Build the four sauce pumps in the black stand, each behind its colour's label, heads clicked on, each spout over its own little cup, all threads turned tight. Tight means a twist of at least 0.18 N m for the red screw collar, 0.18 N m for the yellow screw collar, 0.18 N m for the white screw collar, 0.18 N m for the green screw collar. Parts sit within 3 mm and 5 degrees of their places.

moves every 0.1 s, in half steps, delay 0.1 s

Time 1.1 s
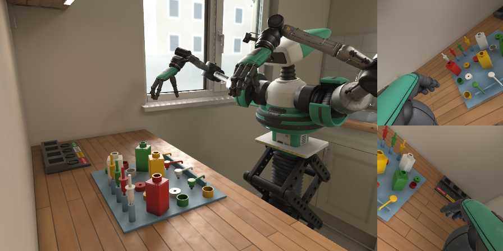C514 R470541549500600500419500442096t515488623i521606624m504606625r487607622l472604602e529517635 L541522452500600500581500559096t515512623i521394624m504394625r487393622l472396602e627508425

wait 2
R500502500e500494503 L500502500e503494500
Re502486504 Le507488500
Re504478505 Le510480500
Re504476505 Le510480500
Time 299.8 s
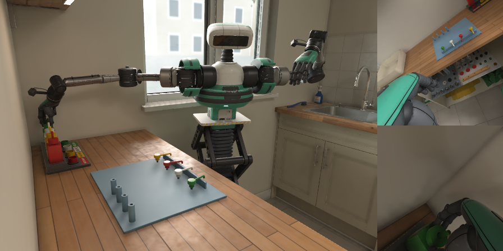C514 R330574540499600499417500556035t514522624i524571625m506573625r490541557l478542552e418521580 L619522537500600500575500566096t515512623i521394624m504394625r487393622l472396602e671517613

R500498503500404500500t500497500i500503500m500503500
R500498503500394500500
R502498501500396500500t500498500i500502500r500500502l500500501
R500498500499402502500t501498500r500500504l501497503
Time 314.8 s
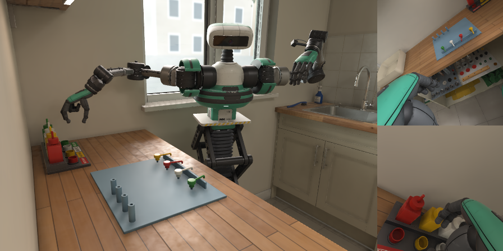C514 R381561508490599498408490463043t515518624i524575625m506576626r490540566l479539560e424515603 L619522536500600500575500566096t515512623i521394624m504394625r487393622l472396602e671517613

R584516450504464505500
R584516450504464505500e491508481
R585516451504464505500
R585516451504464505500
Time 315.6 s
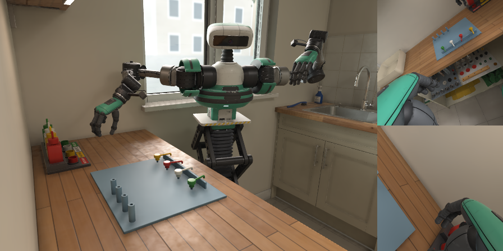C514 R418568487481598497441486420043t515518624i524575625m506576626r490540566l479539560e420515591 L619522537500600500575500566096t515512623i521394624m504394625r487393622l472396602e671517613

R589520453506464505500
R589522456505464506500
R591522457507466508500
R593524457508466506500
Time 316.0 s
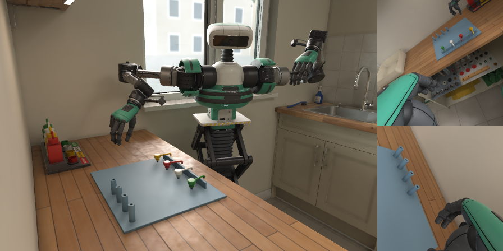C514 R437573477478597496465488407043t515518624i524575625m506576626r490540566l479539560e418516579 L619522537500600500575500566096t515512623i521394624m504394625r487393622l472396602e671517613

R596524456508466506500
R597526459508466506500
R598528465508466506500
R597528469506468505500
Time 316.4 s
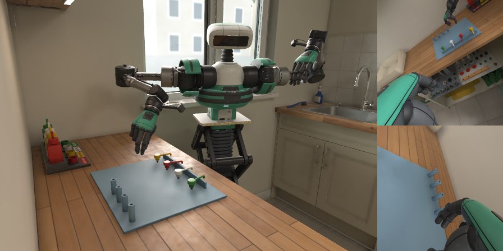C514 R457578468473596496490493401043t515518624i524575625m506576626r490540566l479539560e419519561 L619522537500600500575500566096t515512623i521394624m504394625r487393622l472396602e671517613

R599530476506472505500
R599532483506474505500
R585532495505480504500
R566528508502490501500e519510460
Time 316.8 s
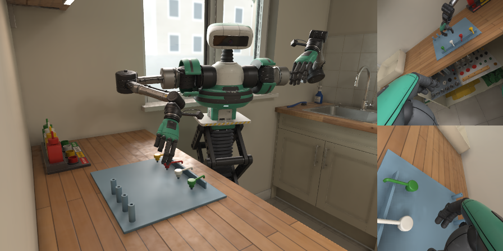C514 R479585463470595495512499401043t515518624i524575625m506576626r490540566l479539560e425525544 L619522537500600500575500566096t515512623i521394624m504394625r487393622l472396602e671517613

R537516510500496500500
R514504505
hold
hold
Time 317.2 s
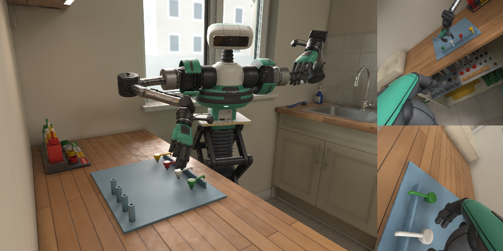C514 R488589464469595495517500401043t515518624i524575625m506576626r490540566l479539560e428527538 L619522536500600500575500566096t515512623i521394624m504394625r487393622l472396602e671517613

R497514498t500501500i500499500m500499499
R495530496
R495534496m500499500
R498530499
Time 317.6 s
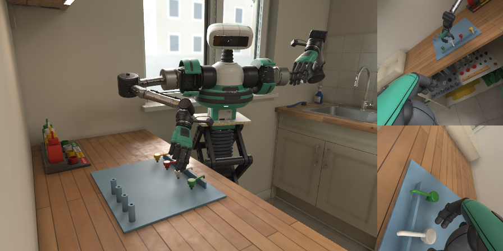C514 R487592464470595495517500401042t515518624i524575625m506575625r490540566l479539560e428527538 L619522537500600500575500566096t515512623i521394624m504394625r487393622l472396602e671517613

R500516500
hold
hold
hold
hold
